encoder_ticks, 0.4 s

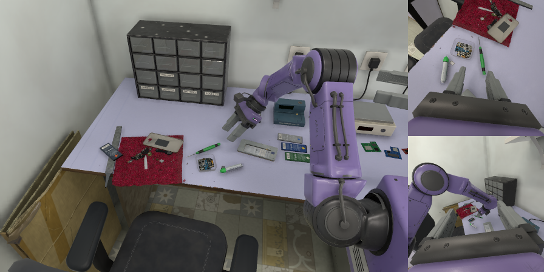R joints 136 39 76 129 13 14 109, 371 121 386, 31 95 -7, 95 -31 1, 94. L joints 138 5 -14 92 -19 -71 -38, 481 482 88, -25 57 -78, 92 40 0, 47. Torso joints 597. Camera -282 448 756, 73 12 -67, 16 -99 0
3598,2487,2912,3521,2192,2209,3286,94,3623,2110,1889,3092,1831,1243,1621,47,597

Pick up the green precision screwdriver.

3597,2487,2912,3521,2191,2209,3286,94,3519,2194,1836,2931,1929,1149,1663,42,597
